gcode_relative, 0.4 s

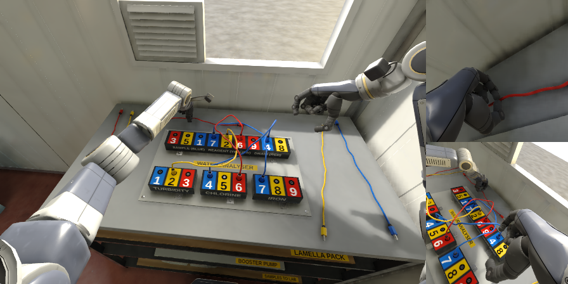R 518 -203 1052, -18 29 -94, 84 54 1, 39, tips 15 10 115, 15 84 116, 6 44 74, -10 40 66, -22 39 60. L 759 170 827, 1 -1 -100, -99 -15 -1, 0, tips 18 -38 107, 20 -52 108, 6 -43 65, -10 -40 58, -21 -41 52. Base. Camera 114 6 1386, 68 6 -73, 9 -100 0

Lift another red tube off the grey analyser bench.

T1 G91 G1 X0.0 Y0.0 Z0.0 A0.0 B0.0 C0.0 S39.4
T2 G91 G1 X-9.1 Y0.2 Z72.4 A-2.1 B-1.7 C-0.5 S0.5
T2 M100 (middle) 0.1 -1.6 -1.8
T2 M100 (ring) -0.4 -1.3 -0.9
T2 M100 (little) -0.2 -0.4 -1.0
